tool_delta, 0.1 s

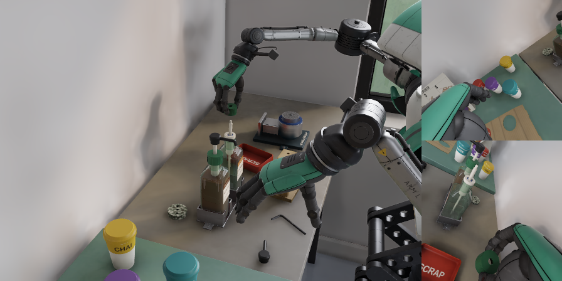R 57 641 1290, 0 100 1, -72 0 -69, 31, tips 15 21 124, 24 68 126, 6 67 125, -10 41 57, -22 41 51. L 114 501 612, 0 100 0, 96 0 -29, 96, tips 15 12 123, 21 -106 124, 4 -106 125, -13 -107 122, -28 -104 102. Base. Camera 818, 0 51 86, 100 0 0

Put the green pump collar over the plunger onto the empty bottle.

R533533470500501484485t502519496i499491497m500492497r499501499l500500500 L500500500 B500500500
